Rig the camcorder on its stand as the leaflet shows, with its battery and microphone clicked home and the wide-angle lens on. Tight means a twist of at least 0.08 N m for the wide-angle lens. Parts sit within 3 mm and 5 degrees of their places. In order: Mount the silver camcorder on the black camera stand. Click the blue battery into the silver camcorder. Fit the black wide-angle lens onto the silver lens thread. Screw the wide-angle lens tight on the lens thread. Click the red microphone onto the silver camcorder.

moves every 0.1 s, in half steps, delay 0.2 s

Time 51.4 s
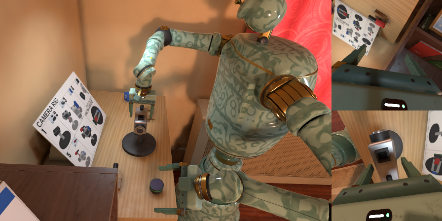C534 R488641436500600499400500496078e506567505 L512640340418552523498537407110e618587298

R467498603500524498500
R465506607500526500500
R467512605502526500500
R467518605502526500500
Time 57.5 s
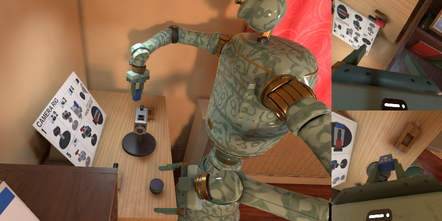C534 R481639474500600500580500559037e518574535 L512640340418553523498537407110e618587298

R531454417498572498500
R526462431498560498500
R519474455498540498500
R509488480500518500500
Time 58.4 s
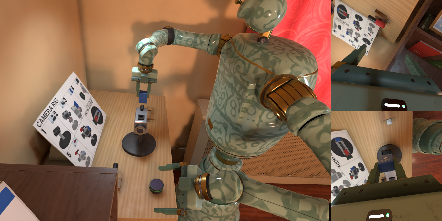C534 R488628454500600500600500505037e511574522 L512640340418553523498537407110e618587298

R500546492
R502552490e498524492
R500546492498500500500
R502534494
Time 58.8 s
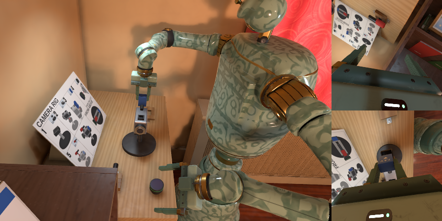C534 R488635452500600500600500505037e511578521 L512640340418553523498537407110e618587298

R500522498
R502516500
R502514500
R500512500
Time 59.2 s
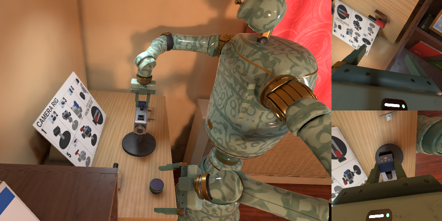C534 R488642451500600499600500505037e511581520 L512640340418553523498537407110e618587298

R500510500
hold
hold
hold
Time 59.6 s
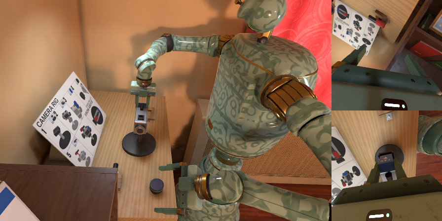C534 R488644451500600499600500505037e511582520 L512640340418553523498537407110e618587298

R500506500502500500500
R500512500
R500516500
R500518500
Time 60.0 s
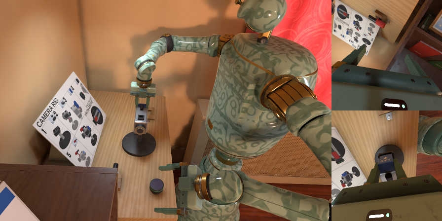C534 R488645451501600500600499505037e511583519 L512640340418552523498537407110e618587298

R500518502
R500518500
R500520500
R500518500
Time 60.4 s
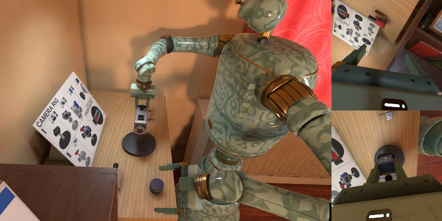C534 R488648451500600500600500505037e511584519 L512640340418552523498537407110e618587298

R500518502500500500500
hold
hold
R500510502
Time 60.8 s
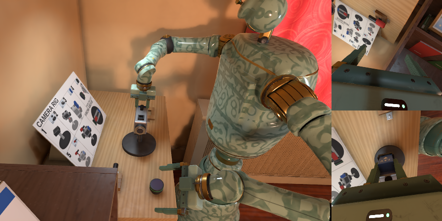C534 R488648451500600501600500505037e511584519 L512640340418552523498537407110e618587298

R500504502
R500498502
R500494502
hold
hold
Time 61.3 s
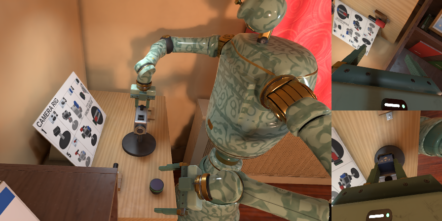C534 R488648451500600501600500505037e511584519 L512640340418553523498537407110e618587298

R500494500500500500523
hold
hold
hold
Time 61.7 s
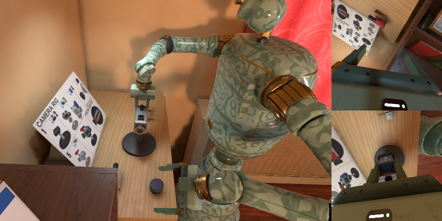C534 R488647451500600500600500505057e511584519 L512640340418553523498537407110e618587298

R500488500
R500466500
R504446512
R511434530
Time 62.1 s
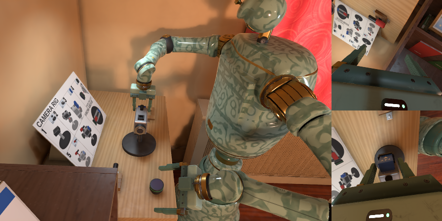C534 R488646451500600500600500505060e511583519 L511640340418553523498537407110e618587298

R516432553
R522438575
R527444589
R529446595502500500500
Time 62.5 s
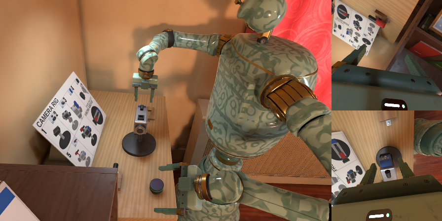C534 R490632459500600500600500505060e514574530 L512640340418552523498537407110e618587298

R527450587
R522458573
R517472549
R507488522
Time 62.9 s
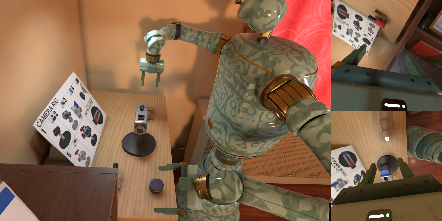C534 R496622477499600500600501505060e525569545 L512640341418552523498537407110e618587298

R502498506
hold
hold
hold
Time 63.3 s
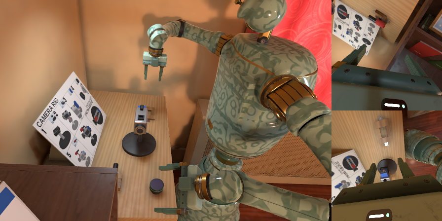C534 R497619481500600500600500505060e527568547 L512640340418553523498537407110e618587298

hold
L498498500500500502500
L496496504500502504500
L492490508502504508500
L488486514504506512500
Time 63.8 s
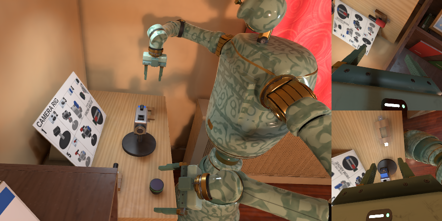C534 R497619481500600500600500505060e527568547 L511639341418551524497537407110e618588298

L485480520503510518500e496514504
L483476527503512522500e494518504
L483474537503516524500e492524506
L482472549503522526500e488532508
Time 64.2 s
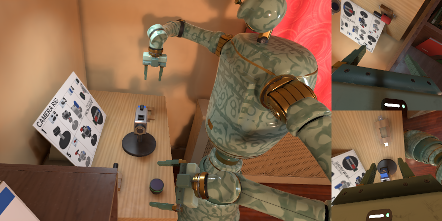C534 R497619481500600500600500505060e527568547 L508636345414541530486538409110e617591299

L486468560503528528500e484532508
L490470572503532530500
L497474584503538528500
L507478596499544528500e464538511
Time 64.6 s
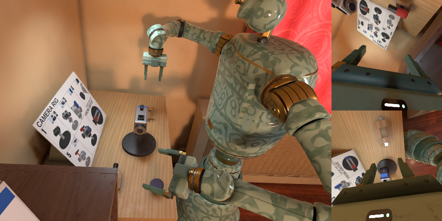C534 R497619481500600501600500505060e527568547 L504630357415523546463535414110e614598300

L519484607495552526500e458536511
L529498613491558522500e450536512
L539510613485562520500e442532512
L549524610479564517500e434526512
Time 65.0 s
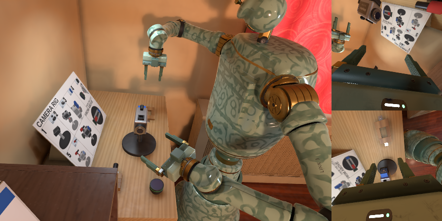C534 R497619481500600501600500505060e527568547 L507627378433510573430523433110e605606303

L557542600472566513500e428516512
L561556584462566509500e424508512
L558570562454562507500
L553582538448558504500
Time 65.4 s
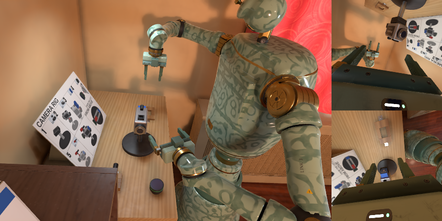C534 R497619481500600501600500505060e527568547 L518635400471521593405505469110e591610306

L542588511442554504500
L528590485436548506500
L511586460432540506500e424468512
L496576442430530508500e428462510
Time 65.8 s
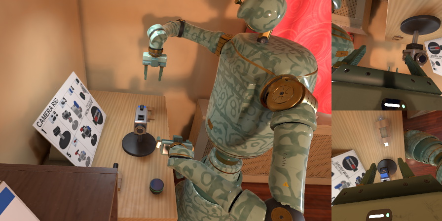C534 R497619481500600501600500505060e527568547 L527652403504557582400496507110e575608308

L482562427432524510500e436460510
L470550419434518512500e442460510
L463534417438512512500e448458512
L458520419444508512500e458462511
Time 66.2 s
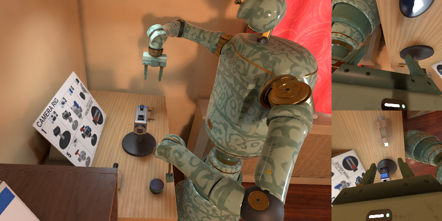C534 R497619481500600501600500505060e527568547 L524666389511588545404498527110e562600310

L460508425452504513500e466464509
L464502435460502513500e472470507
L470498447468500511500e478474505
L477496461478500507500
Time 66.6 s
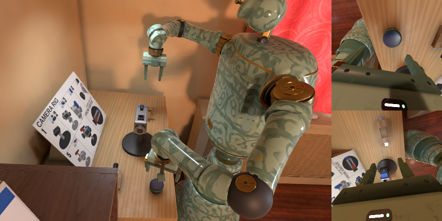C534 R497619481500600500600500505060e527568547 L515669374504599512405500531110e555593312

L487496478486500506500
L494498490
hold
hold
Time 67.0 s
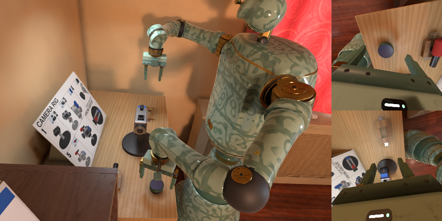C534 R497619481500600500600500505060e527568547 L512669368500600500405500531110e553590312

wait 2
L508518516500500500478
L511538526
L509550522
L504550508
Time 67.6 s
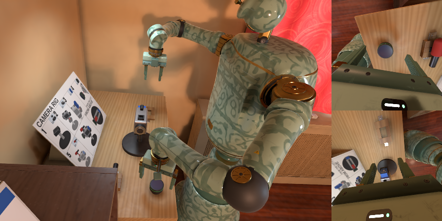C534 R497619481500600500600500505060e527568547 L513671370500600500405500531090e552593314

L502542500
L502530498
L500514500
hold
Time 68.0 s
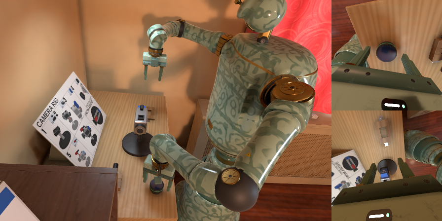C534 R497619481500600500600500505060e527568547 L513681372500600500405500531088e552598317

hold
L502500500
L502500500500500500460
L502500500500500500460
L500498500500500500460
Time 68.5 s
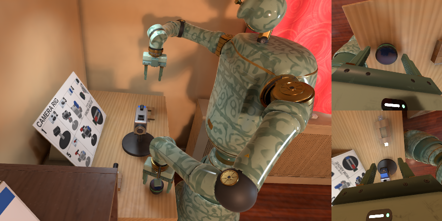C534 R497619481500600500600500505060e527568547 L513682372500600500405500531088e552598317

L500498500500500500460
L500496500500500500490
L500478500500500500490
L500454502500500500490
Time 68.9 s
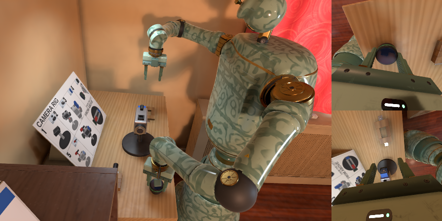C534 R497619481500600500600500505060e527568547 L513682372500600500405500531055e552598317

L492430508504496500500
L482414515508490500500
L467406525516480498500
L455406537522472497500e488470500
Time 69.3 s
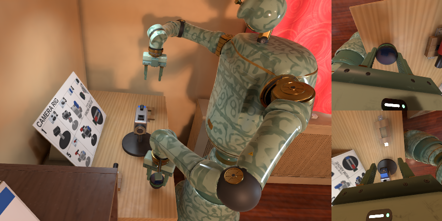C534 R497619481500600500600500505060e527568547 L511669373500600503404499528055e551593315

L449406540526468497500e486476504
L447404542526468497500e484478508
L449404542528468495500e482482509
L449402542528470493500
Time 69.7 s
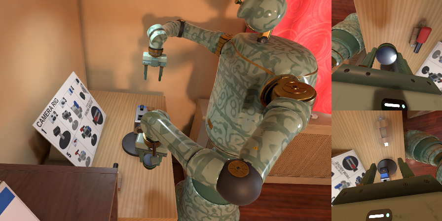C534 R497619481500600500600500505060e527568547 L501649381499598520400498506055e548588315

L449404540526470491500
L449406540526470491500
L457418535522476493500
L467436527518482495500
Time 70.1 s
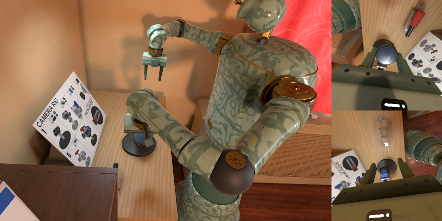C534 R497619481500600500600500505060e527568547 L490630390499593538401505484055e543584319

L482464515510490496500
hold
L500498500
hold
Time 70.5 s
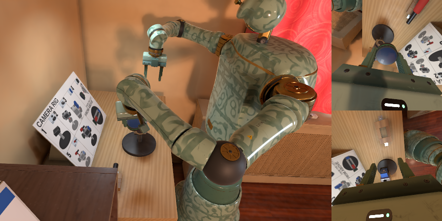C534 R497619481500600500600500505060e527568547 L486621393498589545403510476055e541582321

L502498500500498500500
L504502506502496496500
L507508522505488482500
L515516544511474460500e481534535
L522518561522460439500e483560547
